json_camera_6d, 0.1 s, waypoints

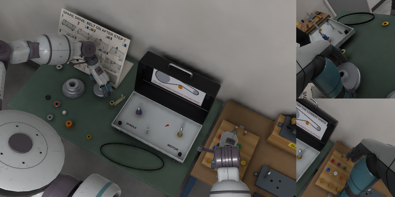R 303 220 1525, -5 49 87, 48 -75 45, 119, tips 21 -14 152, 30 130 154, 6 130 155. L -252 -54 1954, -5 49 87, -72 -62 31, 72, tips 21 -11 153, 34 -103 155, 9 -104 154. Base. Camera 2537, 5 -49 -87
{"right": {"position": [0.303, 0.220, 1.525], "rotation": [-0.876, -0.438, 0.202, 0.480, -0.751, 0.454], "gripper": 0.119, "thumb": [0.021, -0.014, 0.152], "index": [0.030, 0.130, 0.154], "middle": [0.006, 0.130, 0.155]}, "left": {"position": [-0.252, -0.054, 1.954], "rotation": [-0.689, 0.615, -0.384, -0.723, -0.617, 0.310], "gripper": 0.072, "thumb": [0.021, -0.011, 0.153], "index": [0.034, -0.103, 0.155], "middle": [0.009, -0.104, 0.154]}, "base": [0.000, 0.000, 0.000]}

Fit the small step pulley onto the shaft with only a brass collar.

{"right": {"position": [0.303, 0.220, 1.525], "rotation": [-0.876, -0.436, 0.204, 0.479, -0.747, 0.461], "gripper": 0.119, "thumb": [0.021, -0.014, 0.152], "index": [0.030, 0.130, 0.154], "middle": [0.006, 0.130, 0.155]}, "left": {"position": [-0.219, -0.069, 1.907], "rotation": [-0.690, 0.613, -0.385, -0.723, -0.617, 0.311], "gripper": 0.057, "thumb": [0.023, -0.046, 0.147], "index": [0.033, -0.084, 0.153], "middle": [0.009, -0.085, 0.151]}, "base": [0.000, 0.000, 0.000]}
